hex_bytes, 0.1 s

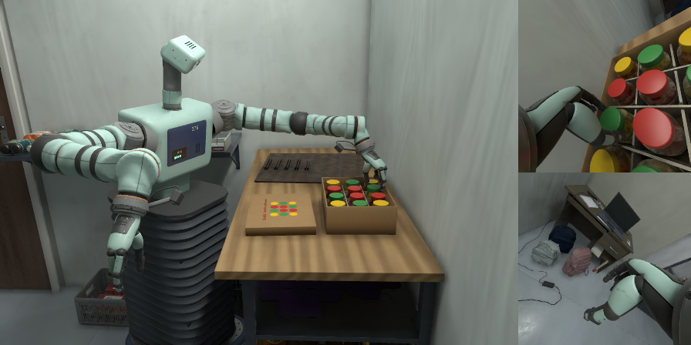R -256 404 655, 0 100 1, -27 1 -96, 38, tips 12 5 104, 13 73 105, 5 37 62. L 348 459 1220, 0 100 0, -64 0 77, 25, tips 13 -13 104, 13 -63 105, 5 -38 53. Base. Camera 546, -1 31 95, 100 4 0

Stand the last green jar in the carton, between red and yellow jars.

81E74D8008038007AB7E18007D58007FF83B8008008008008097F7821800800800E1E80583A80A7F47C181A800800800800800800
